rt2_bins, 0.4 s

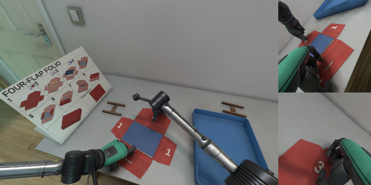R 530 -54 765, -11 3 -99, 95 -28 -11, 21, tips 17 22 106, 17 72 108, 6 44 74, -10 40 66, -21 39 60. L 297 82 765, 10 -14 -99, -65 74 -17, 33, tips 15 -14 109, 15 -80 110, 6 -43 74, -10 -40 66, -21 -39 59. Base. Head 4 38. Camera 132 6 1317, 72 6 -70, 7 -100 -1

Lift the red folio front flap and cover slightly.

0 143 124 141 133 144 128 197 128 128 128 128 128 128 128 128 128 128 128 128 128 128 128 126 129 128 128 128 128 166 128 128 128 128 128 128 128 128 128 128 128 128 128 128 128 128 128 128 128 128
